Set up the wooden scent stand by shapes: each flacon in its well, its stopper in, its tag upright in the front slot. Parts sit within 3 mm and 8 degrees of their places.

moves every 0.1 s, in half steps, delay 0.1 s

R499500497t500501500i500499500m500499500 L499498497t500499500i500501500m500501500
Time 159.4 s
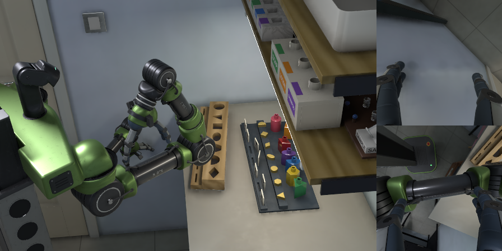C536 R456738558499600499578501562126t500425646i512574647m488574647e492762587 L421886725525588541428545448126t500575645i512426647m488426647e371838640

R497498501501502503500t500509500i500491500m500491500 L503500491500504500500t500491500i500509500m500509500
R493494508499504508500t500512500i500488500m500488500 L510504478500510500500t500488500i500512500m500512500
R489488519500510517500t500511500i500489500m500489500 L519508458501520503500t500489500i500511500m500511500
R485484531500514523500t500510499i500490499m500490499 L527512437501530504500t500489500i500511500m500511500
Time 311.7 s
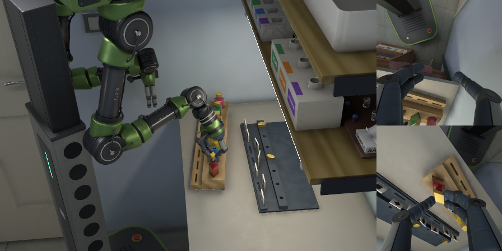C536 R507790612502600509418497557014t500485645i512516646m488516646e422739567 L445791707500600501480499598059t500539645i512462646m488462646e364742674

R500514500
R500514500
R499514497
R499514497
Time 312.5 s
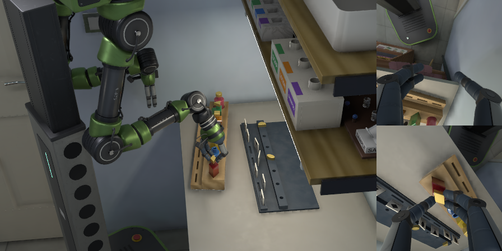C536 R507795612502600509418497557014t500485645i512516646m488516646e422739567 L445791707500600501480499598059t500539645i512462646m488462646e364742674

hold
hold
R499502497t500508497i500492497m500492497
R499500497t500503499i500497499m500497499
R499498497t500499500i500501500m500501500
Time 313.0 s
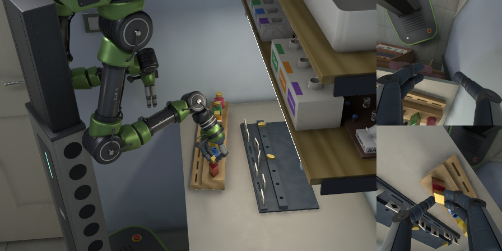C536 R507795612502600509418497557014t500485645i512516646m488516646e422739567 L445791707500600501480499598059t500539645i512462646m488462646e364742674

Rt500498500i500502500m500502500
R498498499t500497500i500503500m500503500
R498496499t500496500i500504500m500504500
R498484499t500494500i500504500m500505500
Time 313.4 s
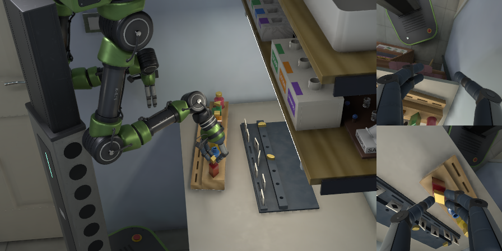C536 R507795611502600509418496557019t500483645i512518646m488518646e421739567 L445791707500600501480499598059t500539645i512462646m488462646e364742674

R502470501500502500500m500503500
R514466507500508500500
R533472516497518501500
R553488525497528501500i500501500
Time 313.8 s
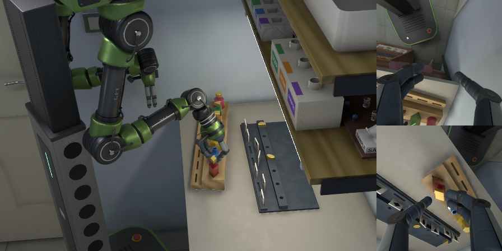C536 R508791612502600509418497558028t500477645i512522646m488522646e422740567 L445791707500600501480499598059t500539645i512462646m488462646e364742674

R567504533497536503500
R574514535499542502500
R574520535499546504500
R569522533497546503500
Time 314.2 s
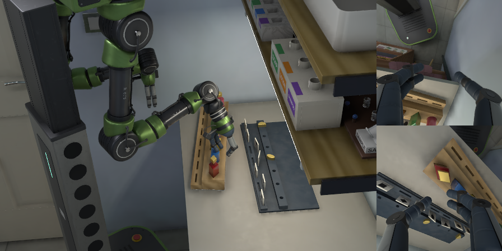C536 R518791617502600507431496572029t500477645i512523646m488522646e434744576 L445791707500600501480499598059t500539645i512462646m488462646e364742674

R565522532497546503500
R563522531497546501500
R562522529497546501500
R562522529497546501500
